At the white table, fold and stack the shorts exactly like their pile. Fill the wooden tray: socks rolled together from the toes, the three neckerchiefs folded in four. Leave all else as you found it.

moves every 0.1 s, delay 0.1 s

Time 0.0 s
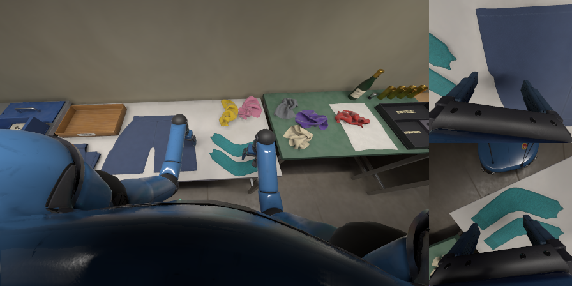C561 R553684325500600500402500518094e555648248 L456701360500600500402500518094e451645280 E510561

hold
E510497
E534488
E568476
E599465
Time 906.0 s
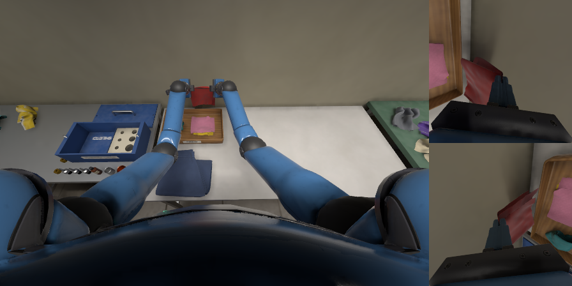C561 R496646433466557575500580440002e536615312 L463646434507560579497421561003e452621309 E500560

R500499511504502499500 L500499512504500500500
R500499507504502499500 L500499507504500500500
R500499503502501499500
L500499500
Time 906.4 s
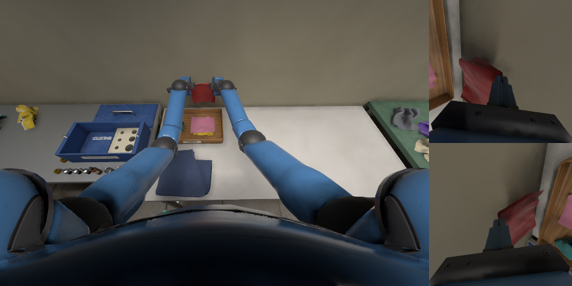C561 R496646437469553579500583444002e536612314 L463646438507556582497417556003e452619310 E500560

hold
hold
hold
hold
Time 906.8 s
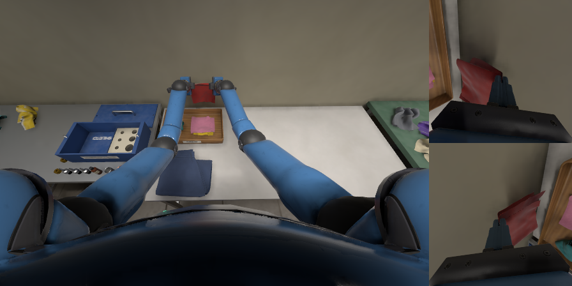C561 R496646437469553579500583444002e535612314 L463646439507556583497417556003e452619311 E500560

R501499499
R502499499 L501499500
hold
R501500500
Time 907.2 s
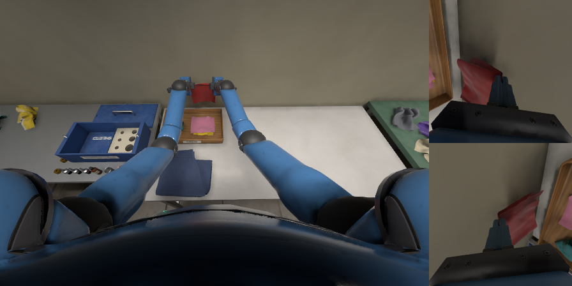C561 R497646437469553579500583444002e536613314 L464646439507556583497417556003e453619311 E500560

hold
hold
hold
R500503500e500505500 L500504499e500505499
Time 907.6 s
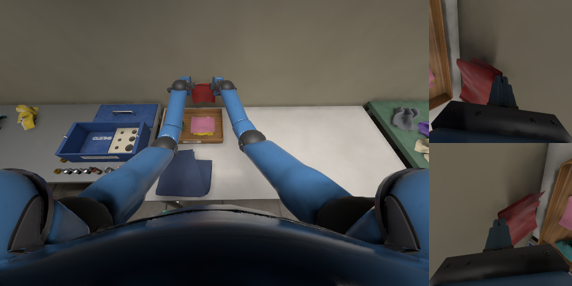C561 R497646437469553579500583444002e536613314 L464646439507556583497417556003e453619311 E500560

R500511500e500512500 L500511499e500512499
R500518500e500519499 L500517500e500519499
R500518500e500521499 L500518500e500520500
R500514500e500517499 L500515500e500516500
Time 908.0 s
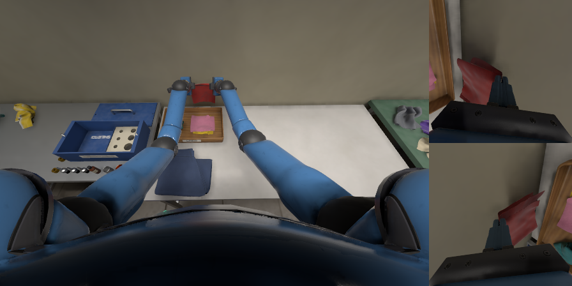C560 R497646437469553579500583444002e536614314 L464646439507556583497417556003e453620311 E500560

R500507500 L500507500
hold
hold
hold
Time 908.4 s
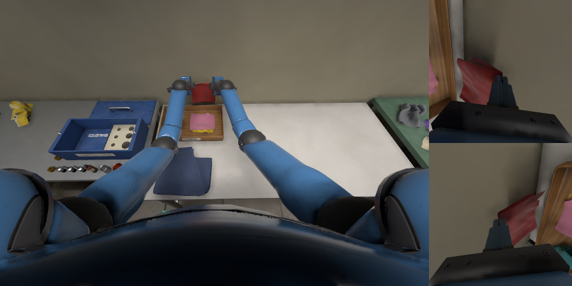C561 R497646437469553579500583444002e536612314 L464646439507556583497417556003e453619311 E500560

hold
hold
hold
hold
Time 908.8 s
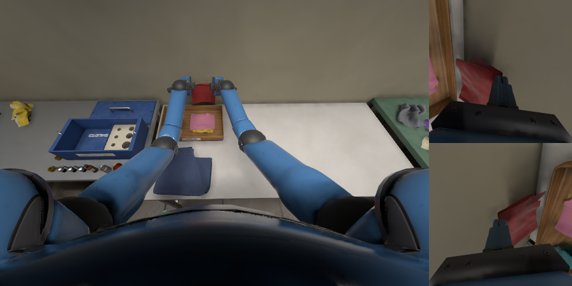C561 R497646437469553579500583444002e536612314 L464646439507556583497417556003e453619310 E500560

hold
hold
hold
hold
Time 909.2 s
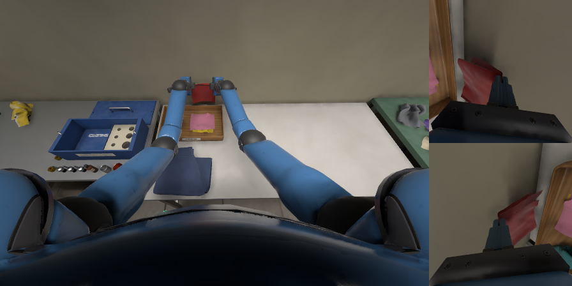C560 R497646437469553579500583444002e536612314 L464646439507556583497417556003e453619311 E500560

hold
hold
hold
hold
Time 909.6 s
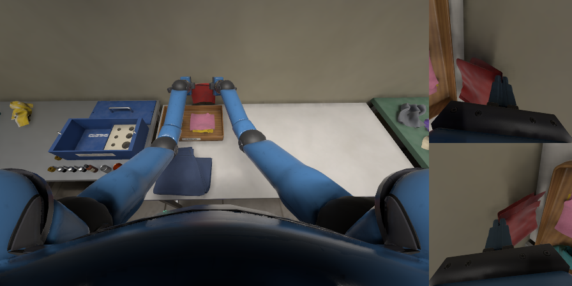C561 R497646437469553579500583444002e536612314 L464646439507556583497417556003e453619311 E500560

hold
R500502500502500500500 L499502500501500499500
R500505501 L499505501502500499500
R500509502502500500500 L499509503503500500500
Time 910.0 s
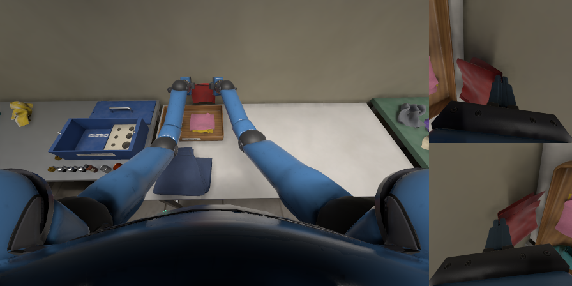C561 R497647438469552580500584445002e536613314 L463647439507555583496417556003e452620310 E500560

R500511504503500500500 L500512504503499500500
R500514504503500500500 L500514504502499500500
R501514504503501500500 L500514504502500500500
R500512503 L499512503503500500500
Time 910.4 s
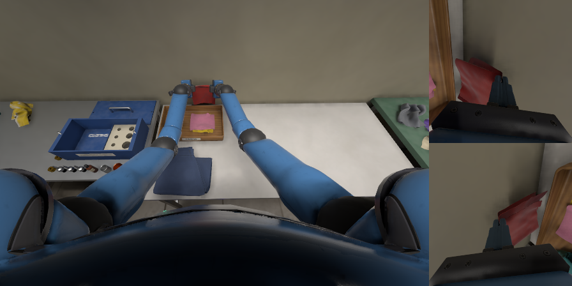C561 R497652439469549581500586449002e535610315 L463652441507552585496415553003e453619311 E500560

R499510501502500499500 L499511501
R500508499 L499508498
R501506496499500500500 L500505495499500500500
R501504492497500500500 L500505492498500500500
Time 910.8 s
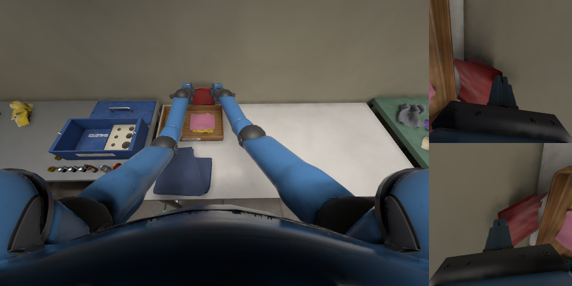C561 R496657440469547583500587450002e535609316 L463657441507551586496414551003e452619310 E500560

R500504489 L500504489498500500500
R500504487498500500500 L499503487498500500500
R500503486498500500500 L499503486498500500500
R500503486498500500500 L499504486497500500500
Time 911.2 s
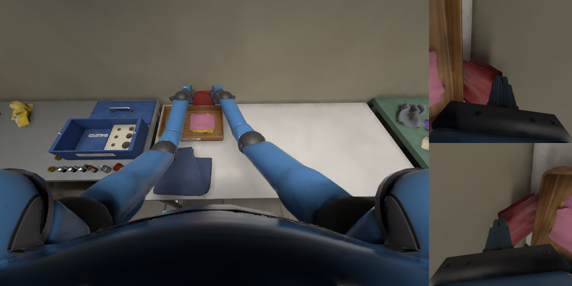C561 R496658435469551581500585447002e536616311 L463659436507553584496416554003e452624306 E500560

R500505486497500500500 L500504486
R500505487497500500500 L500505487497500500500
R500505488497500500500 L500506488497500500500
R500506488497500500500 L499506488497500500500
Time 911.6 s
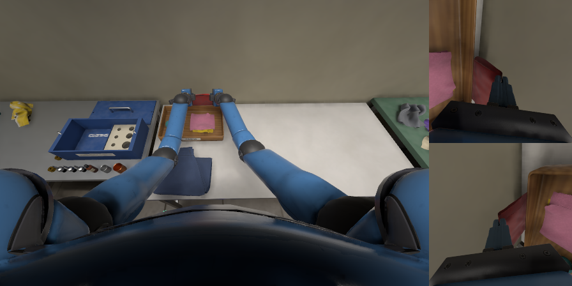C561 R496661429469554578500583444002e537622306 L463661430507557582496418557003e452628302 E500560

R500506488497500500500 L499507488497500500500
R500507487497500500500 L499507488496500500500
R500508487496500500500 L500507487496499500500
R500508488496500500500 L500508487497499500500
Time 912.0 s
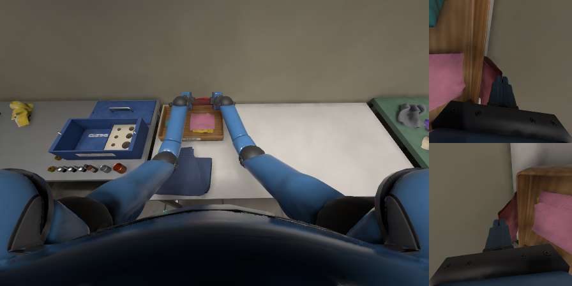C561 R496664424469557576500580440002e537625302 L463664425507561579496421562003e452631298 E500560

R500507488497500500500 L500509488497500500500
R500508488497500500500 L500508489496500500500
R500509488496500500500 L499509488496500500500
R500509489496500500500 L499509488496500500500
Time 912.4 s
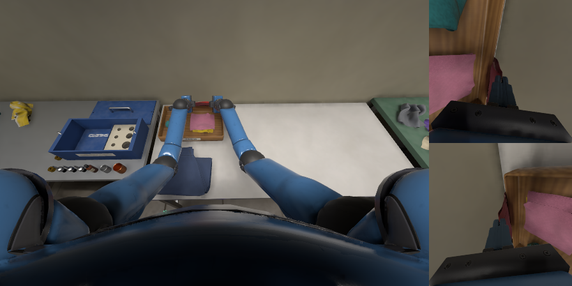C561 R496667418469561572500576435002e538628299 L463668420507565575496425566003e451633295 E500560

R500510489496500500500 L500510488496500500500
R500511489496500499500 L500510489496500500500
R500510489496500499500 L500510489496500500500
R500510488496500500500 L500510489496500500500
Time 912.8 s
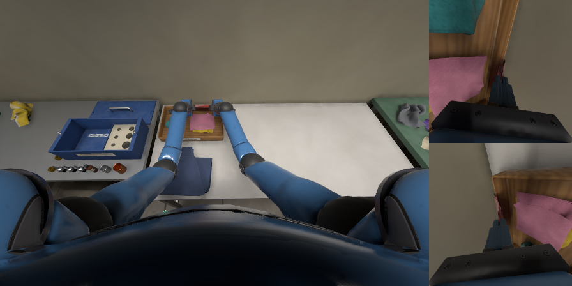C561 R496672414469566569501572431002e538630297 L463672415507570571496429570003e451635293 E500560

R500510488495500500500 L500511488496500500500
R500510488495500500500 L500511488496500500500
R500510488496500500500 L499510488495500500500
R500511488496500500500 L499510488495500500500
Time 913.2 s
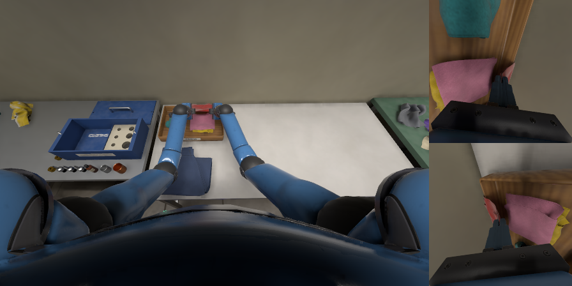C561 R496676409469570564501568427002e538631295 L463677410507573567496433574003e451636291 E500560

R500511488495500500500 L500511487495500500500
R500511488495500500500 L500511487496500500500
R500510488495500500500 L500511488496500500500
R500509488495500500500 L499510489495500500500
